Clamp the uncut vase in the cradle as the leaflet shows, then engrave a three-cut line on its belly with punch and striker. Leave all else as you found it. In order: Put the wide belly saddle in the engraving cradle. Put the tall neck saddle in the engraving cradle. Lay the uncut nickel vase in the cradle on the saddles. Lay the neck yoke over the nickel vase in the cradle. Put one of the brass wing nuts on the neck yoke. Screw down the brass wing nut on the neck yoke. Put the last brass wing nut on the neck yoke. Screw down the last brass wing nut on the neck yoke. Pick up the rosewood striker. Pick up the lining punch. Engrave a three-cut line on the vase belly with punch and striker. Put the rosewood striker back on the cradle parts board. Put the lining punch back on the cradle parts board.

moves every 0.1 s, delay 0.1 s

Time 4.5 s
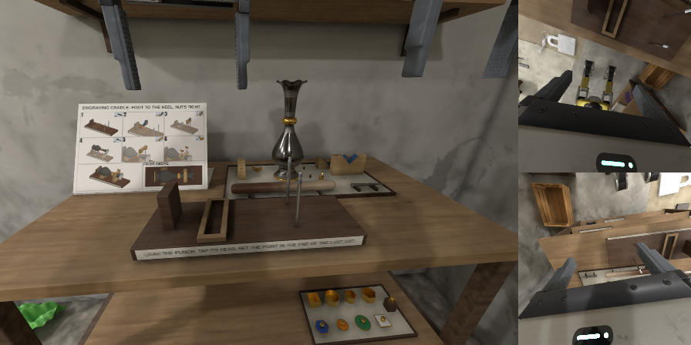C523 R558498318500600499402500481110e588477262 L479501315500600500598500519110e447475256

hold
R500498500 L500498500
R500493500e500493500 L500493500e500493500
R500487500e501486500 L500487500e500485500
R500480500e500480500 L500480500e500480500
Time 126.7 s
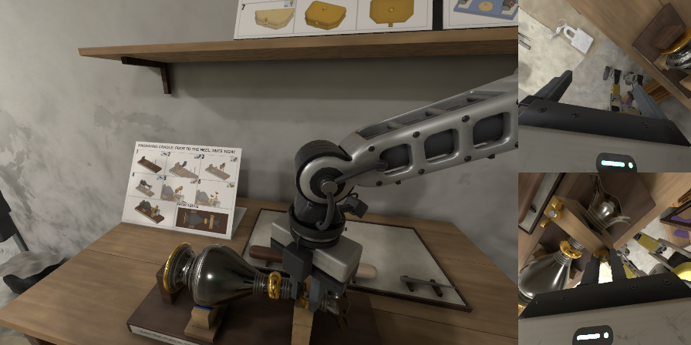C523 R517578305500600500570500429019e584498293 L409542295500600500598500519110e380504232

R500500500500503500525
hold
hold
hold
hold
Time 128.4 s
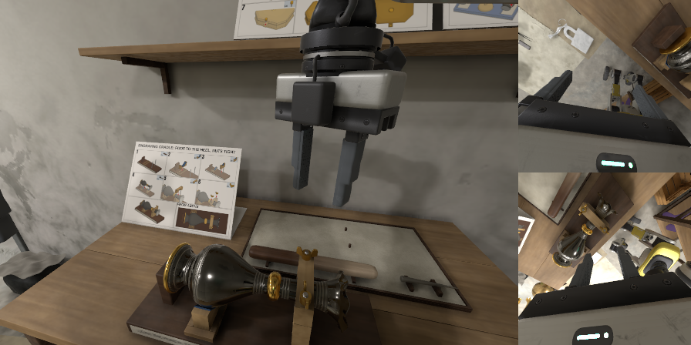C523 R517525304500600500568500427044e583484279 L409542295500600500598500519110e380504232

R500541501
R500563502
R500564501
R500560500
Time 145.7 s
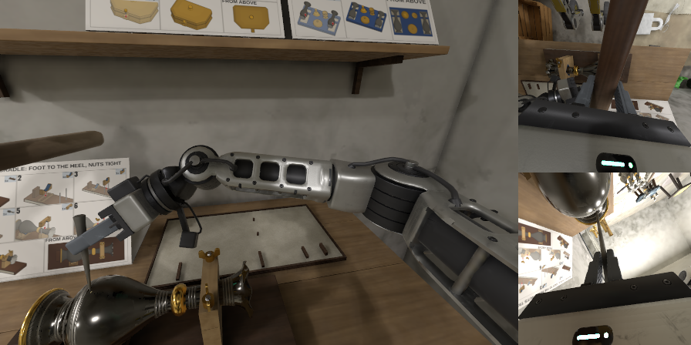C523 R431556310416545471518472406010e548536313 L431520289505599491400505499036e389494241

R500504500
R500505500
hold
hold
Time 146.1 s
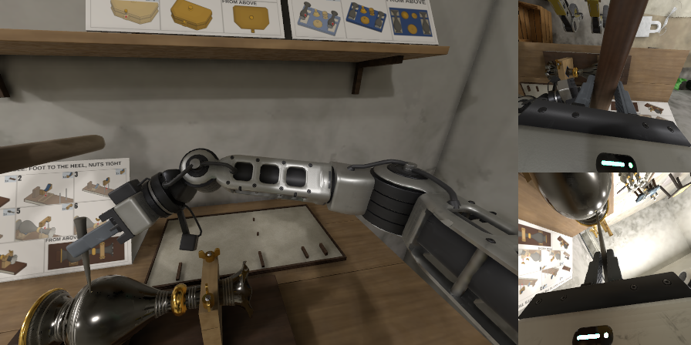C523 R431557310416545470518471406010e548537313 L431521289505599490400505499036e389494241

hold
hold
hold
R500503501
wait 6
L502536488
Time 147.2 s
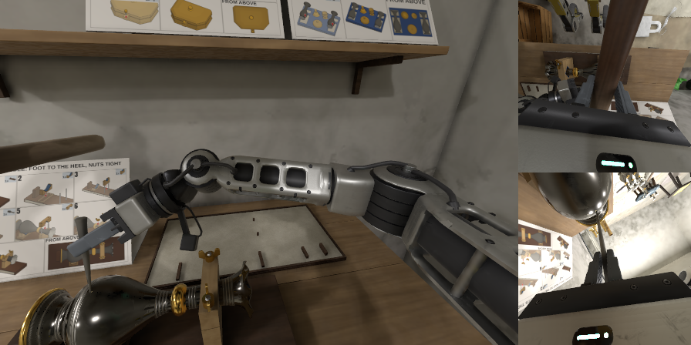C523 R431557310416544470518471406010e548538313 L431521289505599490400505499036e389494241

L504573476e473529483
L503588471e472535482
L502541486e488517492
R500503500 L499469509e509488506
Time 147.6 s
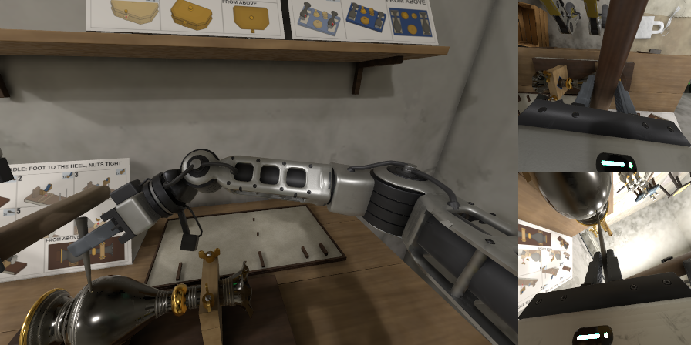C523 R431558310416545470518471406010e548537313 L433545282505599491400505499035e381504236

L496420526e526467516
L497422525e529467517
L498457513500500500500e518482510
L499487504
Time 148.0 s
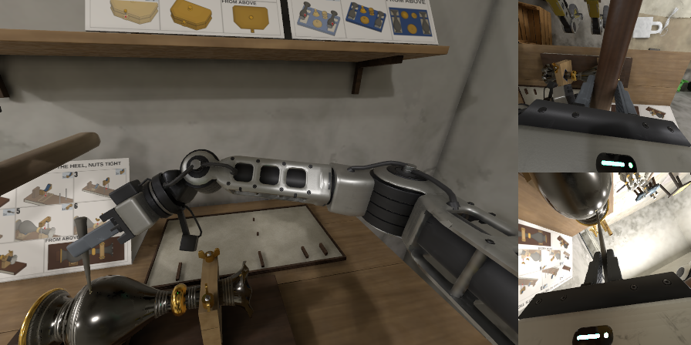C523 R431557310415544470518471406010e548538313 L431524288506599489400506499036e388495240

hold
hold
R503492501 L505505509500503500500
R509483502501500497500 L511513519500507500500
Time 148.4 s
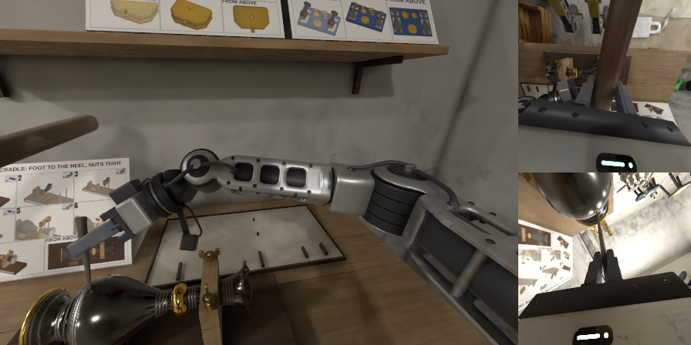C523 R431557310415544470518471406010e548537313 L431521289506599489400506499036e389494241

R528486507501499493500 L517522529499511501500
R547497512502498489500 L521528535499515501500
R559504515503497485500 L524533540500518501500
R562507515504496482500 L524536541500521501500
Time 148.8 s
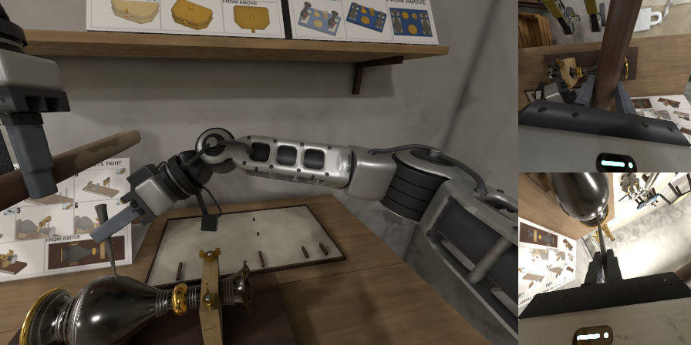C523 R442553313421553470516472405010e556531313 L438529300503599487401505515036e395495252

R563507515505495480500 L523538540500523501500e526511538
R564507516505495479500 L523539539500525501500e528513536
R565507516506496477500 L522541538500525501500e529518535
R566508517507496476500 L521543536500526501500e529522533
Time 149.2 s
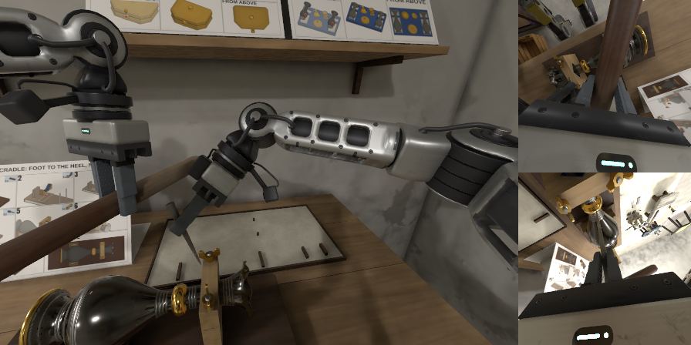C523 R469556320440574470514474405010e568523310 L448546317497599486412504547036e406500268

R565508518507495476500 L519544535500526502500e530524530
R564511521507495476500 L518545535500526502500e531525527
R562516525508495476500 L518547534501525502500
R559521529509495476500 L518548532501524501500
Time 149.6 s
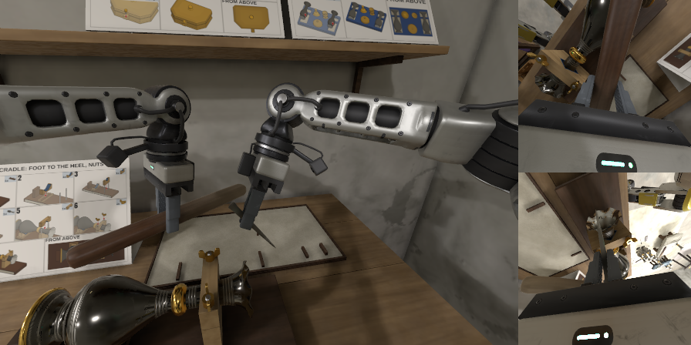C523 R496560327471593476512479403010e575517306 L456565333489599487436503577036e419510282

R553526533509495476500 L517549532501523501500
R547531536509495476500 L517548532501522501500
R540536539510495477500 L516547529501519501500
R535539541510496479500 L514543525501515501500
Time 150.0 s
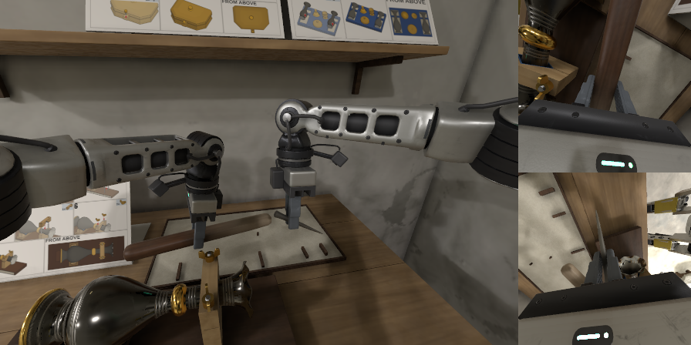C523 R519571341505599487514487402010e575516306 L464586346484598492465502594036e434525290

R531541541509496481500 L509534517502509501500
R528541541509496482500 L503524508501505501500
R525540539509496484500 L500512503
R521538534507496487500
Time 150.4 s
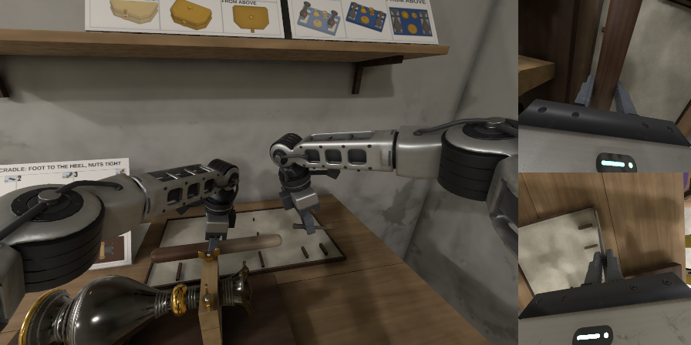C523 R533587358534594501516495401010e567522310 L468602353481598496481500598036e446536292

R514532522505497492500 L500499500
R506525510503499496500
R502514503
R500505501
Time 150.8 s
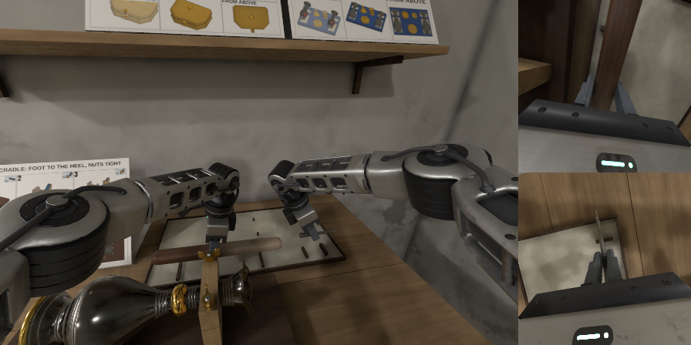C523 R539601368546589509519500402010e561530312 L468603354481598496481500598036e446537292

hold
hold
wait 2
R500509500 L500507500
R500518499 L500515500501500499500
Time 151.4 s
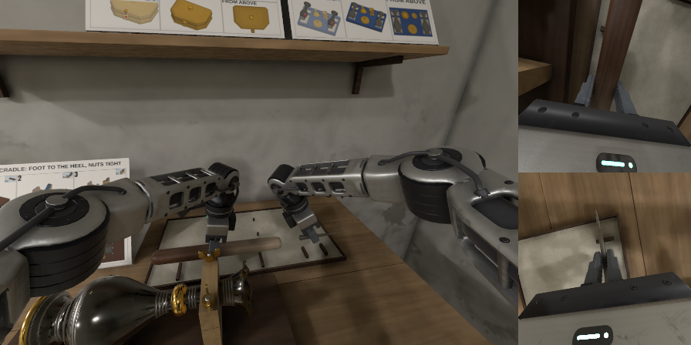C523 R539602368546588509519500402010e560531313 L468603354481598496481500598036e446537292

R500521499 L500518500
R500518500 L500515500
R500514500 L501511500
R500509500 L501507500
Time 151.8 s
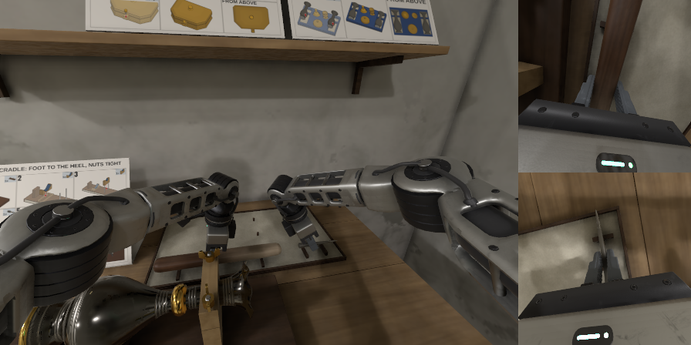C523 R539610368546588509519500402010e559536313 L468610354482598497481500598036e446541292

R500504500 L500502500
hold
hold
L500499500
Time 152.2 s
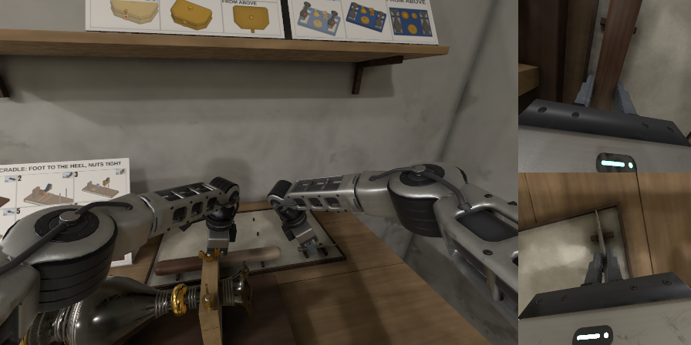C523 R539613368546588509519500402010e559537313 L468612354482598497481500598036e447542292

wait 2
R500499500500500499517 L500500500500500500510
L500500500500500500508
R500500500
hold
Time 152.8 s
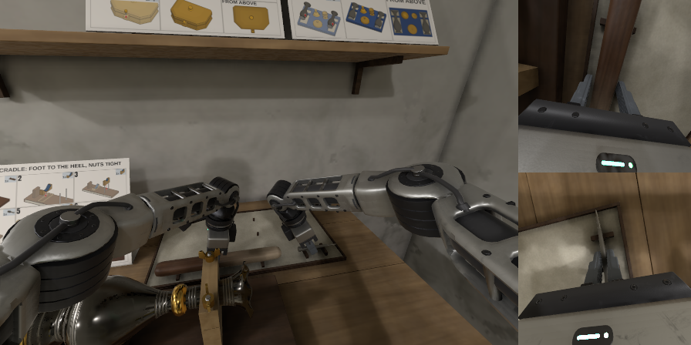C523 R539613368547588509519500402010e558537313 L468612354482598497481500598044e447542292

hold
hold
hold
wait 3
R500487500 L500487500
